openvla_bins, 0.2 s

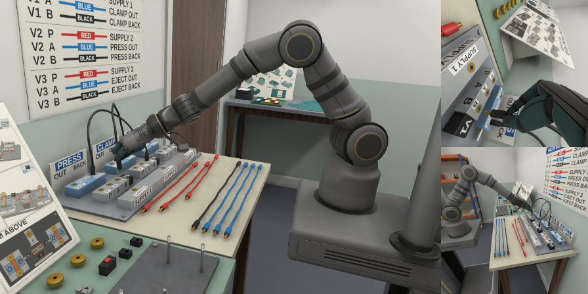R -262 27 834, -65 53 55, -58 13 -80, 0, tips 13 31 105, 14 46 106, 5 37 56. Base. Camera 402, 7 -95 -31

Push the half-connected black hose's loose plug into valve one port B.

127 136 128 128 128 128 0 128 128 128 128 128 128 128 128 128 128 128 128
